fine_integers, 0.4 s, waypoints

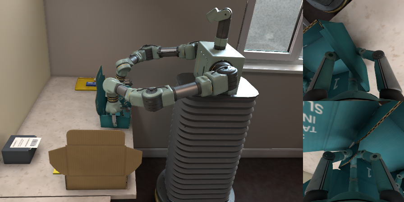R 575 -154 837, 21 -7 -98, 2 100 -6, 3, tips 0 -11 143, 5 7 143, -7 4 143. L 562 67 809, -9 -6 -99, 3 100 -7, 6, tips 0 14 145, 6 -7 142, -6 -8 141. Base. Camera 547 1366 1627, -12 -88 -46, -99 9 8
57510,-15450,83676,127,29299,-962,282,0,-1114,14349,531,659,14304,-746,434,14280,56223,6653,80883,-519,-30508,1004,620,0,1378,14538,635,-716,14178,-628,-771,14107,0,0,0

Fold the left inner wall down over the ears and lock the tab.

57513,-15466,83541,116,29304,-958,2473,0,-2355,14651,1935,1216,14566,-1684,1010,14567,56246,6681,80784,-508,-30511,1017,0,0,749,14259,435,-316,13979,-628,-371,14008,8,4,3
